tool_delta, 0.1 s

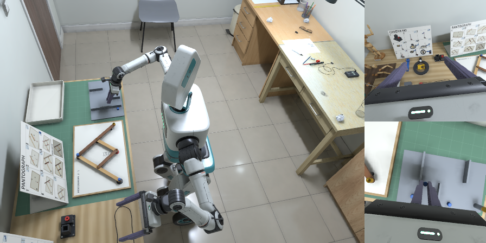R -382 1444 1282, -34 94 -8, -27 -1 96, 15. L -147 1132 369, -81 56 -15, -20 -4 98, 128. Base. Camera 1510, 7 78 62, 100 -8 0

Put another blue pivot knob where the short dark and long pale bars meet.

R515453493501500498485 L500500500 B500500500
